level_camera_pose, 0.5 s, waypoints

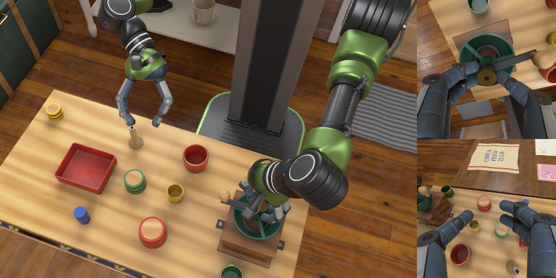R -123 721 475, -5 57 -82, -100 0 6, 38, tips 0 -28 145, 12 27 147, -12 27 147. L 133 784 301, 0 100 -2, -75 2 66, 23, tips 0 22 146, 12 -19 147, -12 -18 147. Base. Camera 990, 2 86 51, 100 -3 0
R469680369495557418400500506038t500500500i500500500m500500500 L533696325500600498425502566023t500500500i500500500m500500500 B500500500

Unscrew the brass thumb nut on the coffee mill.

Ri500500499m500500499 L533696325500600500444500583004t500492497i500508498m500507497
